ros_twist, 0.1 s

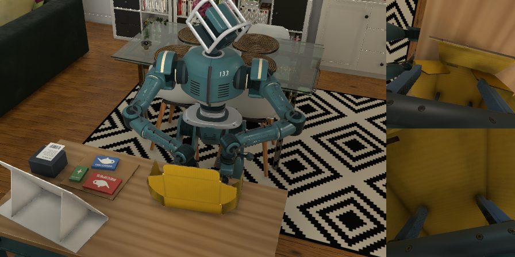R 503 8 17, 1 24 -97, -100 3 0, 94. L 477 127 88, -13 -1 -99, 99 -2 -13, 109. Base. Camera 1766 191 1252, -81 -13 -58, -17 99 1

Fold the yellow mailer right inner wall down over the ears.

right_twist: {linear: {x: 0.000, y: 0.000, z: 0.000}, angular: {x: 0.00, y: 0.00, z: 0.00}}
right_gripper: {position: 0.095}
left_twist: {linear: {x: 0.024, y: -0.004, z: 0.003}, angular: {x: 0.05, y: 0.07, z: -0.01}}
left_gripper: {position: 0.100}
cmd_vel: {linear: {x: 0.000, y: 0.000}, angular: {z: 0.00}}
